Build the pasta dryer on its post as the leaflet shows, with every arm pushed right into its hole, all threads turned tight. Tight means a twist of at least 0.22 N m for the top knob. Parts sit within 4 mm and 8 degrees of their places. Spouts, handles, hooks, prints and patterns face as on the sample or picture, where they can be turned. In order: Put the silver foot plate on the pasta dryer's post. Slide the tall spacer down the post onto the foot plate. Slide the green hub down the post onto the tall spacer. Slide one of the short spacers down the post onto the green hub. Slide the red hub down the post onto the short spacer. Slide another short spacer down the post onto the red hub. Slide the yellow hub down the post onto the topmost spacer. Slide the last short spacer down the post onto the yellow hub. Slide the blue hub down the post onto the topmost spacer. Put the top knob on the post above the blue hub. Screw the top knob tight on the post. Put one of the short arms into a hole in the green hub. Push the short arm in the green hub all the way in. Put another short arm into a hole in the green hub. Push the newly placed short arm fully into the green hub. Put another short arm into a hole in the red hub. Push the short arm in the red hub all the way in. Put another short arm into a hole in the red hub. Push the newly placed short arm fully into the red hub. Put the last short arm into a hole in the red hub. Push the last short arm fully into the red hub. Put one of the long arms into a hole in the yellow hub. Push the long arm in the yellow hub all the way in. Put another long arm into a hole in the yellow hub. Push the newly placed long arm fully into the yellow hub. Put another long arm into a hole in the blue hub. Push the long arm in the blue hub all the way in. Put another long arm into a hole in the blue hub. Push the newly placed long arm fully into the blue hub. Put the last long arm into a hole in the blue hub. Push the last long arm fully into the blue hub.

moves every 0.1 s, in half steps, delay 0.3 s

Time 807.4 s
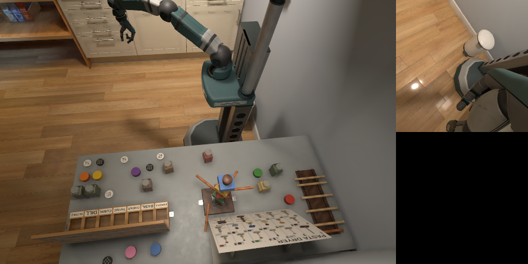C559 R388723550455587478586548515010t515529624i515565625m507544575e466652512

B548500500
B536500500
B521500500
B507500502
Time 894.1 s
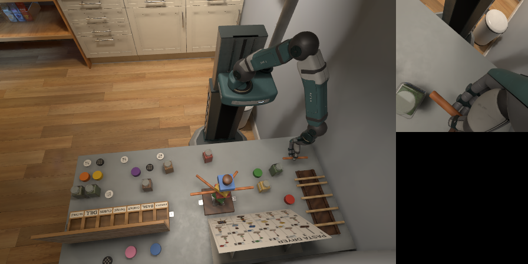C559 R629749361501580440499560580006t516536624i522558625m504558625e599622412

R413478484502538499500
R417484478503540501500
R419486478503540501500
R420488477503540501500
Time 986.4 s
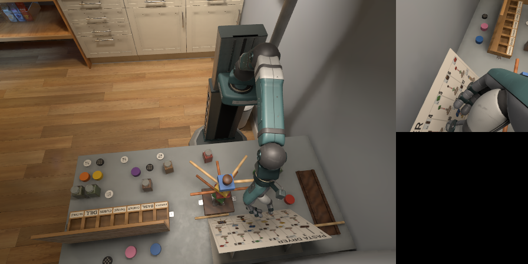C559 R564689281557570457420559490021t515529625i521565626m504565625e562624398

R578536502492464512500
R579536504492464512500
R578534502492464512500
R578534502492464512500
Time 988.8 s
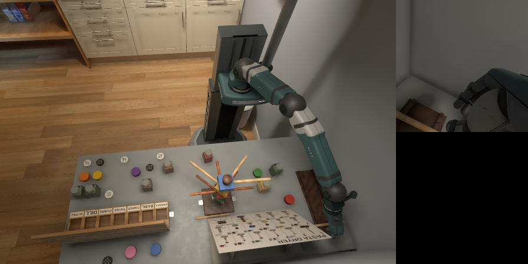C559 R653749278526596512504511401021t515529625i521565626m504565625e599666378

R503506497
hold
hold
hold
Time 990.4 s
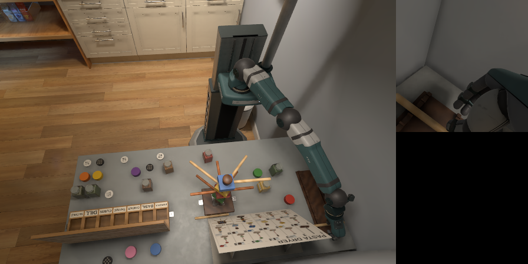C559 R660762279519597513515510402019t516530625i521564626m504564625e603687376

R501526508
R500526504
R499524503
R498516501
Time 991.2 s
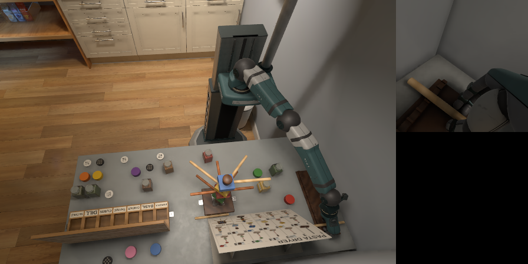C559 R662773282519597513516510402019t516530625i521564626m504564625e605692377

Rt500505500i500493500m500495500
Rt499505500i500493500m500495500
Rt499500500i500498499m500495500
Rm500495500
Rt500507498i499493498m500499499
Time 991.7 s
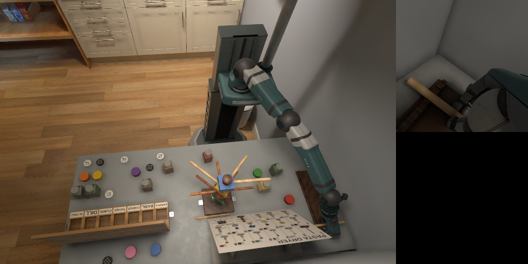C559 R662773282519597513516510402010t516534625i521559626m504559625e605692377

Rt501516495i499489497m501499498
Rt502522492i499486495m501497497
Rt502522492i499485494m501495497
hold
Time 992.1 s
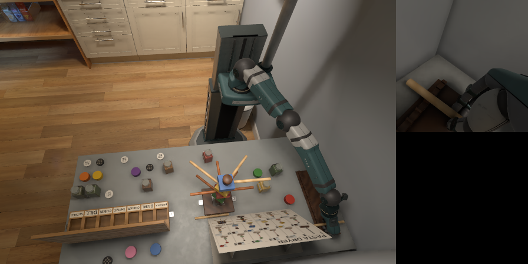C559 R662773282519597513516510402009t515532625i521557626m504555626e605692377

Rt502520493
hold
hold
R500490500
R500480500
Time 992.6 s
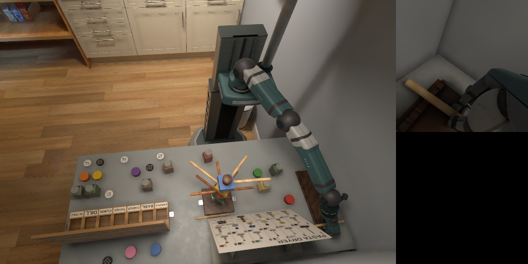C559 R662773282519597513516510402006t515535625i521556626m505556625e605692377

R500472500
R498472501
R500474500
R500478500
hold
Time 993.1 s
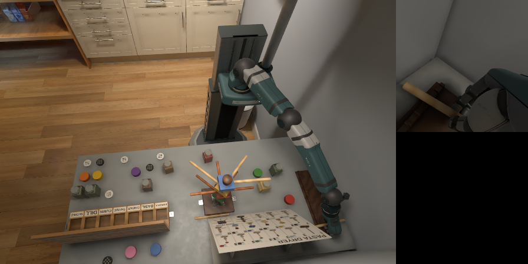C559 R662769282519597513516510402006t515535625i522556626m505557625e605688377

R500494500
hold
hold
Rt504520493
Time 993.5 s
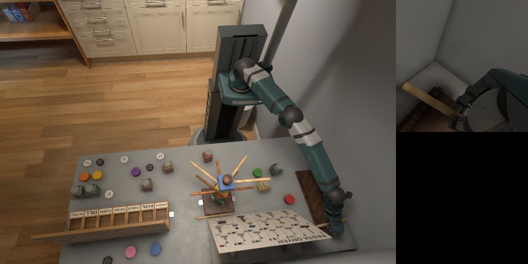C559 R662765282519597513516510402006t515535625i522556626m505557625e605685377

hold
hold
R500502500
hold
hold
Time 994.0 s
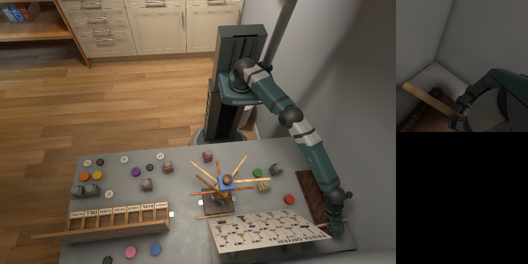C559 R662765282519597513516510402006t515535625i522556626m505557625e605685377

hold
R482484515502494506500
R466470528502488510500
R452458538501484515500
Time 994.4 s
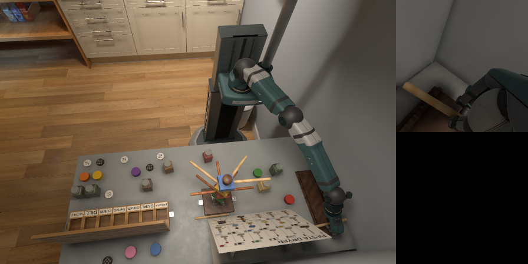C559 R662766282519597513516510402006t515535625i522556626m505557625e605685377

R446456544504482516500
R438450550505480518500
R432444556505478519500
R428440558505476519500
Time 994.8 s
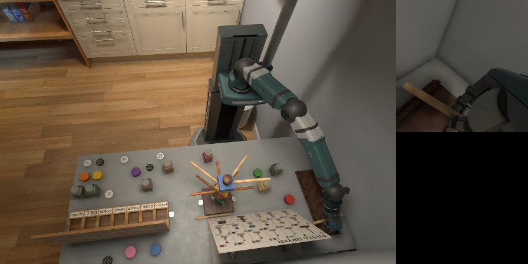C559 R656761286513598515522512403006t515535625i522556626m505557625e603672378

R428440558507476519500
R428440558507476519500
R426440558507476519500
R426440558509476518500
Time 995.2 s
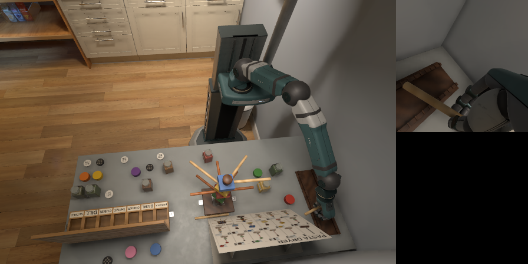C559 R643750297498598518535518408006t515535625i522556626m505557625e598651384

R426440558508476516500t505520493
R426440558508476516500
R426440558510476515500
R426440558510476515500
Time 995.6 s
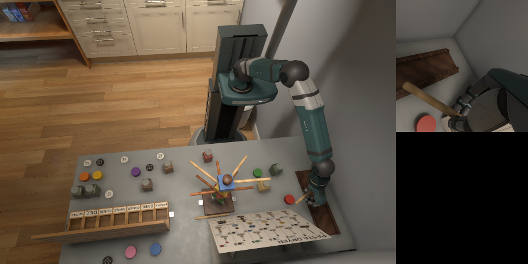C559 R627738310483596520547526415006t515535625i522556626m505557625e591635392

R425440557509476513500
R425442557511476513500
R423440557511478513500
R423440557512478510500
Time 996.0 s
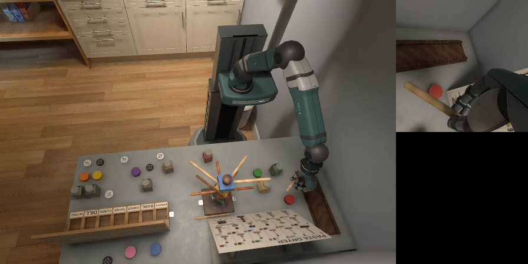C559 R612726322469593521557536426006t516535625i522556626m505556625e583623403

R424440559512478510500
R424442559512480510500
R423440557512480508500
R425440557514480508500
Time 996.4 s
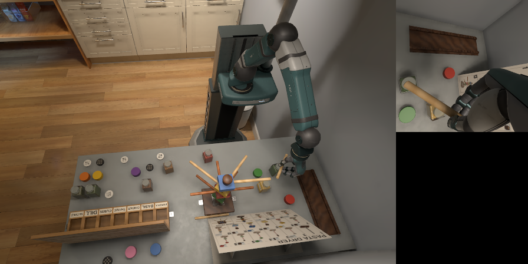C559 R597714334458588521565545438006t516535625i522556626m505556625e576614414

R423440557513482506500
R422440558515484505500
R420442554514484503500
R411450543516482502500
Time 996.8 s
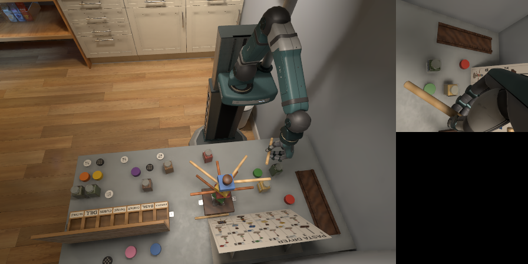C559 R581702346450584521570553452006t516535625i522556626m505556625e571608427

R403464527518478502500
R400488498521476498500
R402512469520474497500
R411534446519474495500
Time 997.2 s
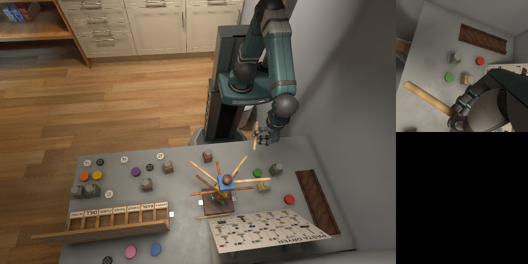C559 R565690357445581522573559466006t516535625i522556626m505556625e567606437

R422544436517474494500
R432548436514476492500
R440544439512476491500
R454534453508482493500
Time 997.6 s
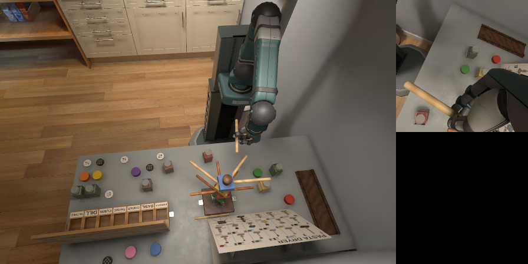C559 R545691353443579522578561487006t516535625i522556626m505556625e562608426

R470524467505488496500
R487512483501494497500
hold
R502500499500498500500
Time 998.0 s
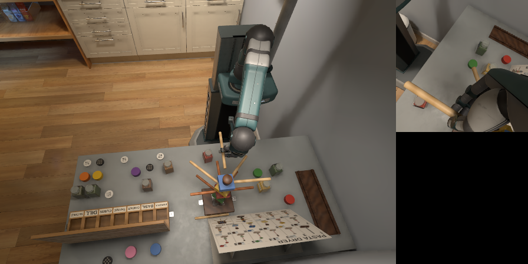C559 R532700342444580521582557505006t516535625i522556626m505556625e556617409

hold
hold
R503500492
R506500487498498501500
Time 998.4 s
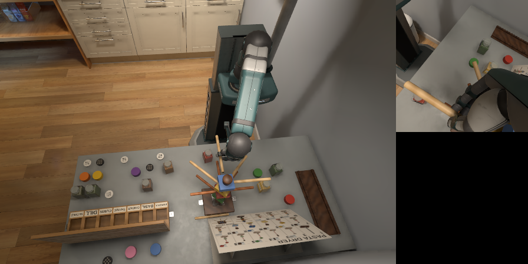C559 R530702339444580520583556508006t516535625i522556626m505556625e555619406

R506502483
R504500481
R502500489500498500500
hold
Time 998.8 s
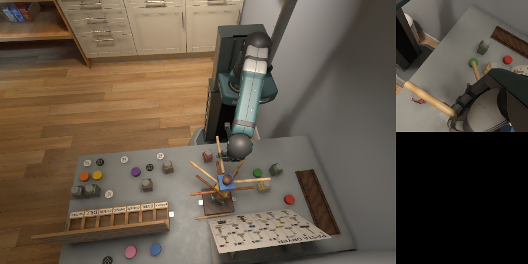C559 R531702338444580519583556509006t516535625i522556626m505556625e555619405

hold
R502500493
R501500491
R501498491t501520492m499495498
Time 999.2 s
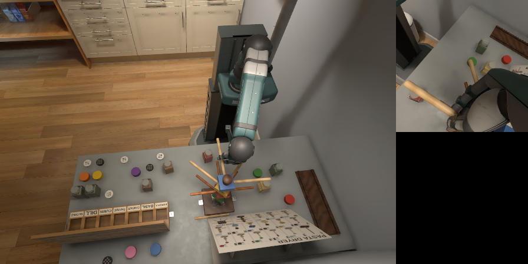C559 R531702336443580518582556510006t517535625i522556626m505556625e555621404

hold
hold
hold
R501500497t499510497i499492497m500498499
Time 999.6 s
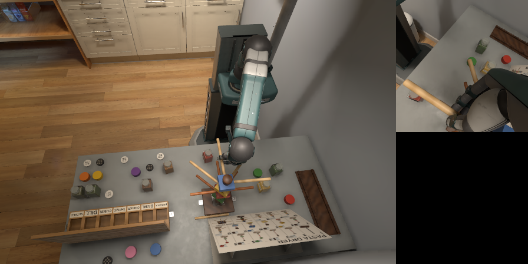C559 R531702335443580518582556510006t519535625i522556626m505556625e555621403

R500500500t500499500i500499500m501500500
Rt500498500i500502500m500502500
Rt500496500i500504500m500504500
Rt499494500i500511500m500508500
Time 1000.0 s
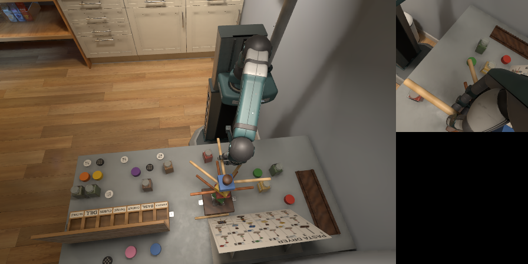C559 R531702335443580518582556510006t519535624i522557626m503557625e555621403

Rt498494500i499508499m500506500
Rt497498500i499504499
Ri500499499
hold
